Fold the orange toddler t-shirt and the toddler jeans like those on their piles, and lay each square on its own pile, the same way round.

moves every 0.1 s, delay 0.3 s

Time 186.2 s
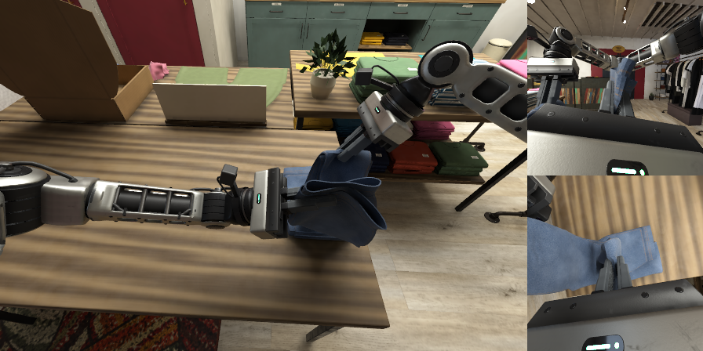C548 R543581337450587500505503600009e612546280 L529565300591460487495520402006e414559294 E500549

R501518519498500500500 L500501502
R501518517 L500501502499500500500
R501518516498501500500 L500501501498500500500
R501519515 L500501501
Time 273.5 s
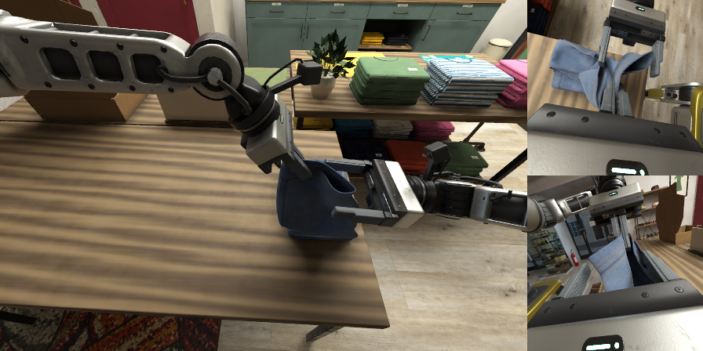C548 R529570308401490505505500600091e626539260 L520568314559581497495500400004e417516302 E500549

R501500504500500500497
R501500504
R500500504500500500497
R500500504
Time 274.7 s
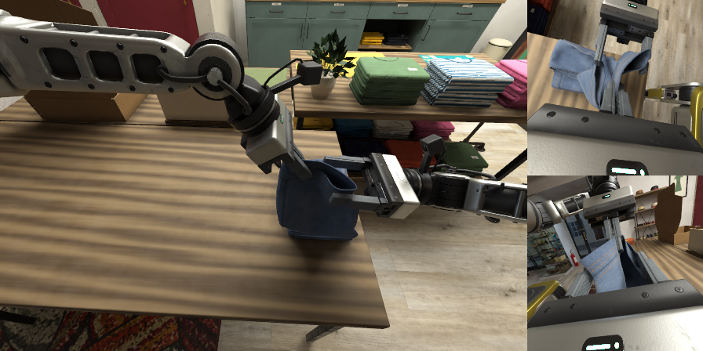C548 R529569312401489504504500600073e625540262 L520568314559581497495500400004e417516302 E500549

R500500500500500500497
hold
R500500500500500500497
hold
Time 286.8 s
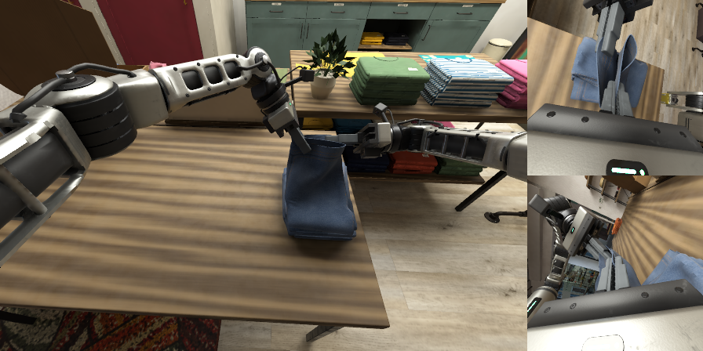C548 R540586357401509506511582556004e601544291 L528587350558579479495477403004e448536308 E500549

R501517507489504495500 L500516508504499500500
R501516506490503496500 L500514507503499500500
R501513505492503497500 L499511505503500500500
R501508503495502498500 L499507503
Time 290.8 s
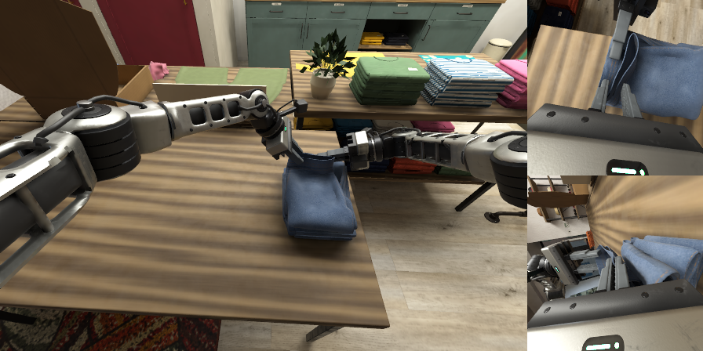C548 R541608364408536513538592509004e590548297 L528604363560580509495516401024e447544306 E500549

L495487507506500500500
L495487504506500500500
L494487501504500499500
L492488500503500499500
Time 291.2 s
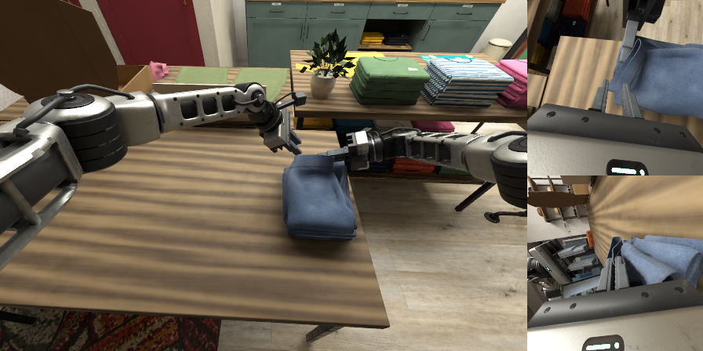C548 R541608364408536513538592509004e590548297 L526599367560578518495526404024e443541307 E500549

L491488499503500500500
L492489497503500500500
L495494498
hold
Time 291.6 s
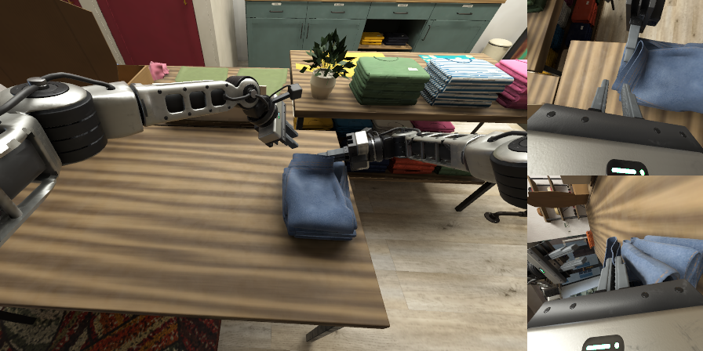C548 R541608364408536513538592509004e590548297 L523593367561576523495532406024e438537307 E500549

hold
hold
hold
hold
hold
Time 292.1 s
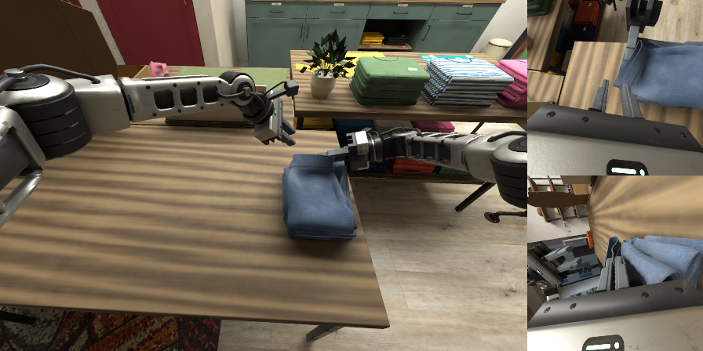C548 R541608364408536513538592509004e590548297 L521591367561576525495534406024e434535307 E500549

L504501495498500500500
L508502490496500500500
L511503486494500501500
L511505484493500501500
L512507483493500500500
L513510483492500500500
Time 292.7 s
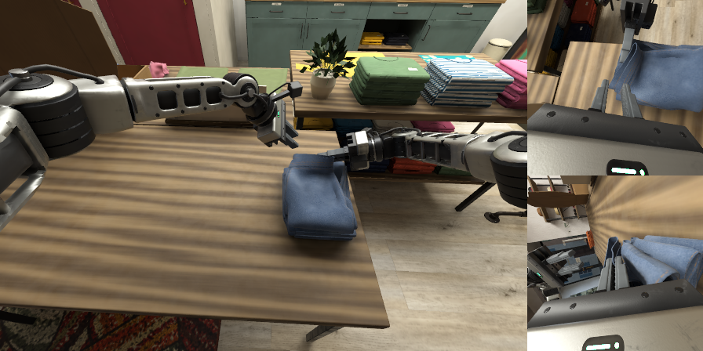C548 R541608364408536513538592509004e590548297 L523592364561577521495530405024e435535307 E500549

L514511483491500500500
L514513483491500500500
L513516484491500501500
L512519485492500501500
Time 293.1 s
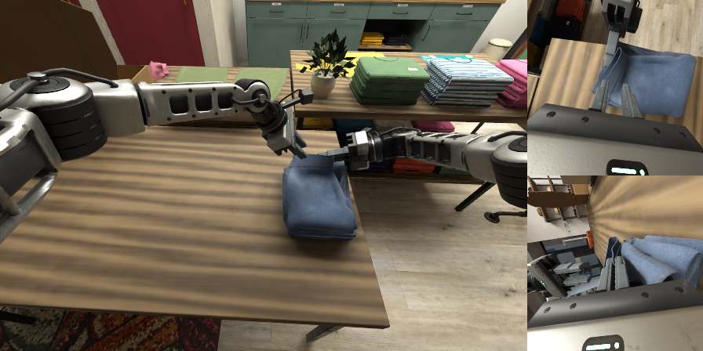C548 R541608364408536513538592509004e590548297 L529595356560579512495519402024e439536308 E500549

L510521487493500500500
L508522490493500500500
L505521494495500500500
L503519497497500500500
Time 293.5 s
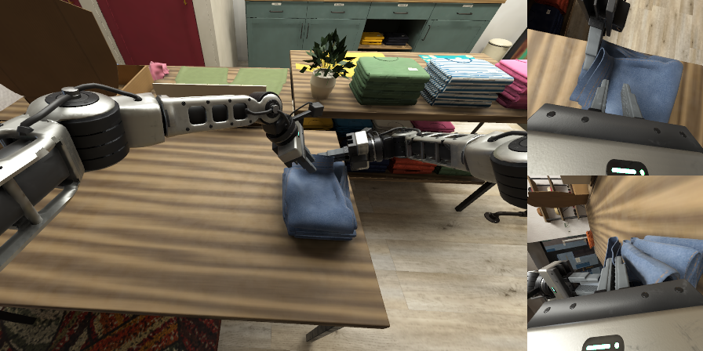C548 R541608364408536513538592509004e590548297 L534601350559580503495508400024e445540307 E500549

L501516499
L500513500
L500508500
hold
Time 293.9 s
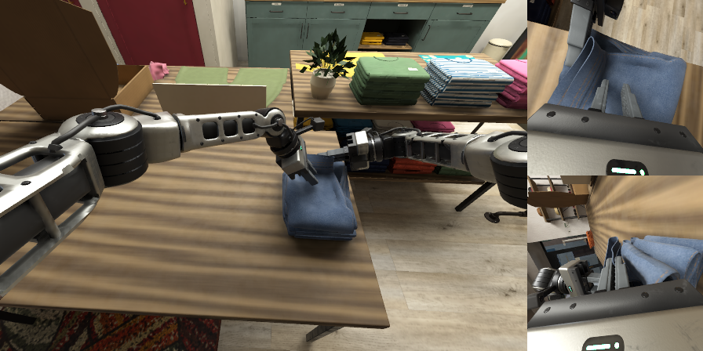C548 R541608364408536513538592509004e590548297 L537611347560580497495500400024e449546306 E500549

hold
hold
hold
R500499500500501500517 L500501500
R500498501 L500502500
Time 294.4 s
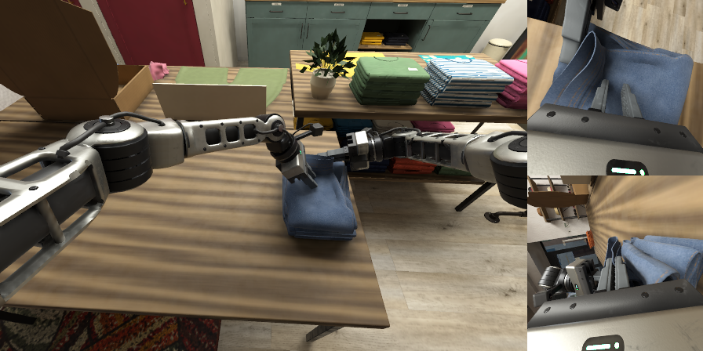C548 R541608364408536513538592509004e590548297 L537614347560580497495500400024e451549305 E500549

R501497502500502500500 L500502500
R501497502500502500500 L500502500
R501498502499503501500
R501499503499505501500
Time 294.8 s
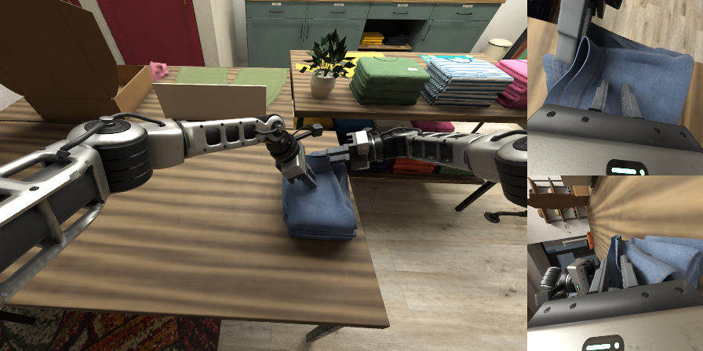C548 R541608365408536514538592509021e591548297 L536614347559580497495500400024e451549305 E500549

R502501505499507500500 L500501500
R503501508500509500500
R503502509499509501500
R503502509499509501500
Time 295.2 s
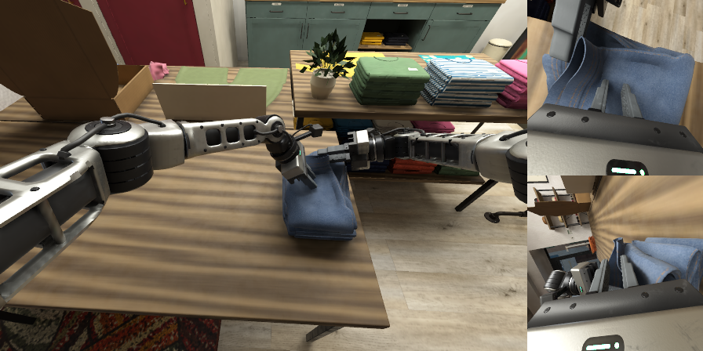C548 R542607366409536520537593505021e593546296 L536615347560580497495500400024e451549305 E500549

R505501508500509500500
R508500507500508500500
R511499506500507500500
R514499505501506500500
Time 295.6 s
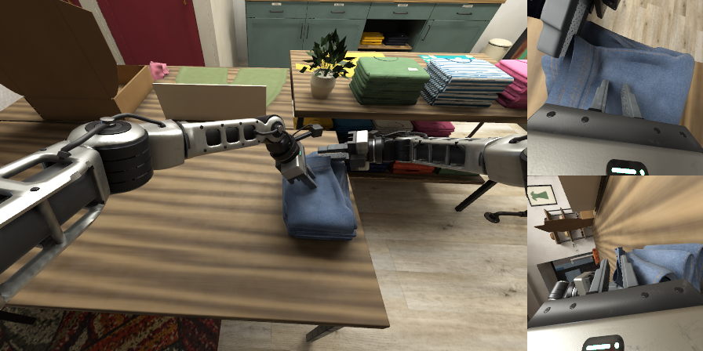C548 R543608370412535532537593499021e596546294 L536615347560580497495500400024e451549305 E500549

R516497504501506500500
R517497502501505500500
R516495499501503499500
R515494496501501498500e510489495
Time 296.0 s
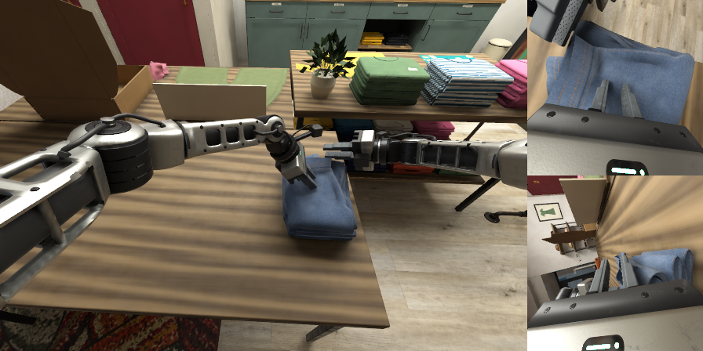C548 R548607372416535541537593496021e600545292 L536615347560580497495500400024e451549305 E500549

R515491493501500498500
R515489491501500499500
R514488489502499499500
R513489489501499498500
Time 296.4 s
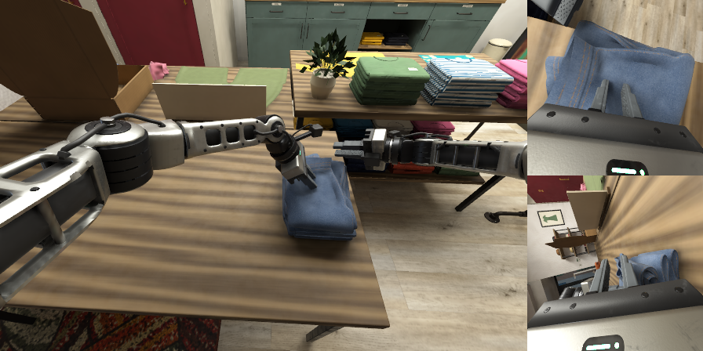C548 R555605371418536545538592496021e604542289 L536615347560580497495500400024e451549305 E500549

R508493493
hold
hold
hold
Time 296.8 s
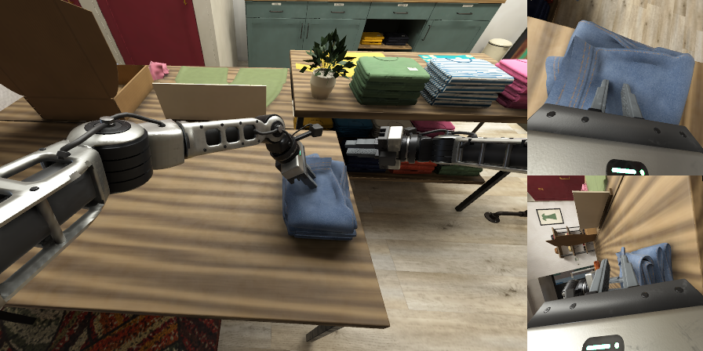C548 R561600367419537545541591498021e611537284 L536614347560580497495500400024e451549305 E500549

L500497500
L500493500
L500489500
L499486500
L497481501
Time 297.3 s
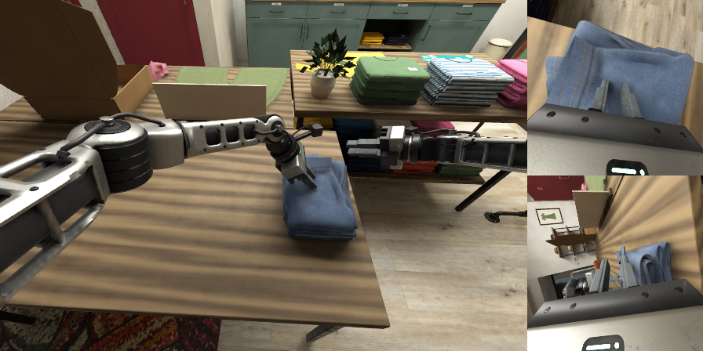C548 R561600366419537545541591498021e611536284 L536614347560580497495500400024e450549305 E500549

L494478500
L486474498
L476471497
L470472497
